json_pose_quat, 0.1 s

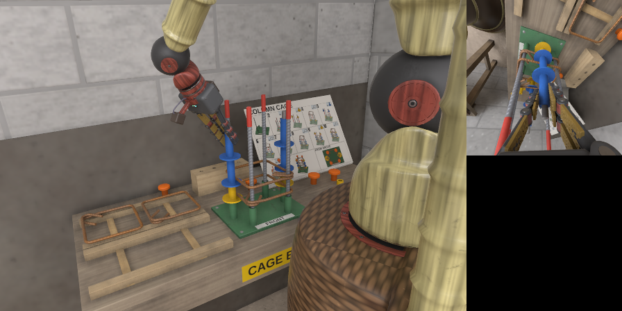R 499 -168 262, -5 -58 -81, 100 -9 0, 20. Base. Camera -25 481 518, 58 -74 -35, -80 -60 -5
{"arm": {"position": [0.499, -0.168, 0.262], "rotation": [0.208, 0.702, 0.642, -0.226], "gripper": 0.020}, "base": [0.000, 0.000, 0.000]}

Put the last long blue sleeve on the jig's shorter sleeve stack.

{"arm": {"rotation": [0.207, 0.702, 0.643, -0.226], "gripper": 0.038}}
